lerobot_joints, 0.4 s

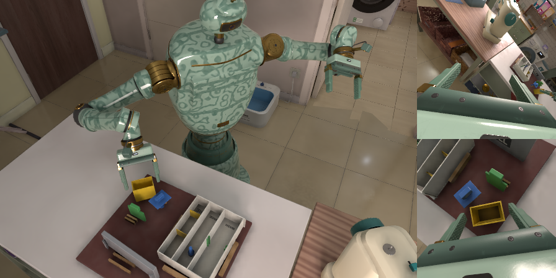R joints -13 69 43 136 -148 110 1, 413 -433 87, 50 -7 -86, -12 -99 1, 94. L joints 50 72 0 131 113 -87 -113, 483 289 263, 73 -44 -53, -29 -89 35, 110. Torso joints 245. Base. Camera 1062 -475 921, -63 28 -72, 42 91 -2
{"right_j1.pos": -13.5, "right_j2.pos": 68.8, "right_j3.pos": 42.5, "right_j4.pos": 136.5, "right_j5.pos": -148.2, "right_j6.pos": 110.2, "right_j7.pos": 0.7, "right_grip.pos": 85, "left_j1.pos": 50.4, "left_j2.pos": 72.3, "left_j3.pos": -0.2, "left_j4.pos": 130.6, "left_j5.pos": 113.0, "left_j6.pos": -87.2, "left_j7.pos": -112.8, "left_grip.pos": 100, "t1.pos": 245.3, "forward.pos": 0.0, "left.pos": 0.0, "turn_left.pos": 0.0}

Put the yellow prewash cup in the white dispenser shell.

{"right_j1.pos": -13.5, "right_j2.pos": 68.5, "right_j3.pos": 40.8, "right_j4.pos": 136.2, "right_j5.pos": -149.1, "right_j6.pos": 108.7, "right_j7.pos": 1.8, "right_grip.pos": 85, "left_j1.pos": 50.4, "left_j2.pos": 72.2, "left_j3.pos": -0.2, "left_j4.pos": 130.6, "left_j5.pos": 113.0, "left_j6.pos": -87.1, "left_j7.pos": -112.9, "left_grip.pos": 100, "t1.pos": 245.3, "forward.pos": 0.0, "left.pos": 0.0, "turn_left.pos": 0.0}
